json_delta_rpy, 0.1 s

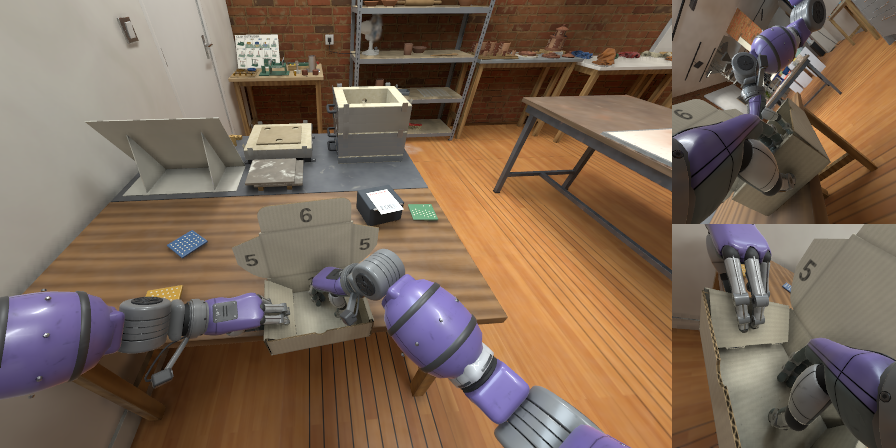R 501 -14 757, 0 0 -100, 69 72 0, 38, tips 15 20 124, 24 73 125, 6 74 125, -10 40 66. L 454 119 783, 32 -31 -89, -10 93 -36, 36, tips 16 -35 124, 24 -87 125, 7 -85 126, -10 -40 66. Base. Head -4 42. Camera 172 -7 1311, 74 -6 -67, -8 -100 0

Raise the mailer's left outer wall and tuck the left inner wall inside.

{"right": {"index": {"index_x": -0.1, "index_y": 1.0, "index_z": -0.3}}, "left": {"position": {"x": -0.2, "y": -0.4, "z": -0.4}, "rotation": {"roll": 2.0, "pitch": 0.3, "yaw": 0.0}, "grip": 0.35}}
